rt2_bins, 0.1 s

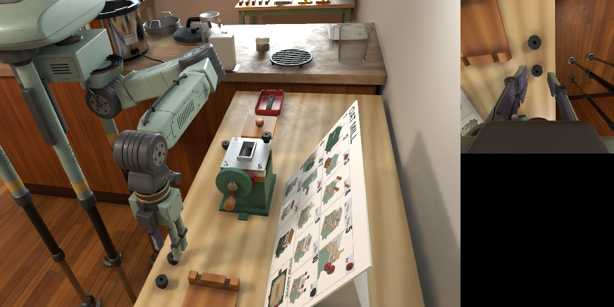R 513 -459 62, 0 0 -100, -97 23 0, 38. Base. Camera 750 -908 645, -15 79 -60, 99 12 -9

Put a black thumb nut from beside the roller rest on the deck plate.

0 128 128 124 128 128 128 174 128 128 128
